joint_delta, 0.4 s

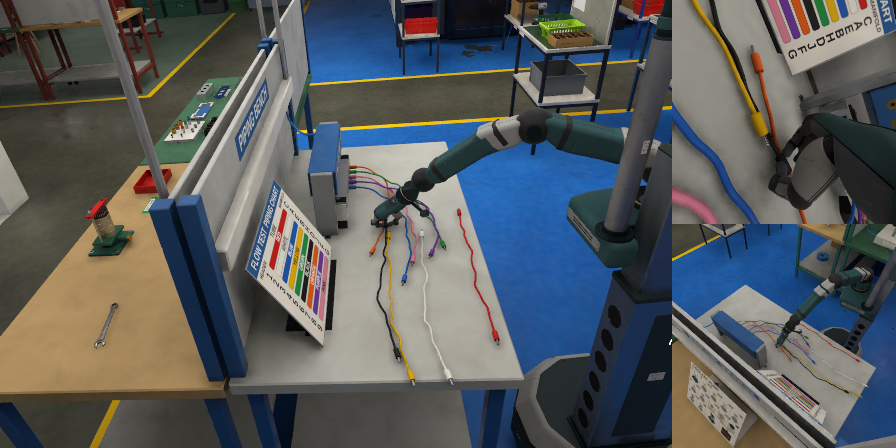R joints -67 68 62 8 -32, 358 695 2, 36 2 -93, -4 100 1, 2, tips 18 34 106, 18 59 106, 7 44 69. Torso joints 680. Base. Camera -1039 865 964, 83 0 -55, -6 -99 -9

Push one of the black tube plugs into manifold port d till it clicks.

R501505499502498498t501505497i501494499m500500495 B500500500
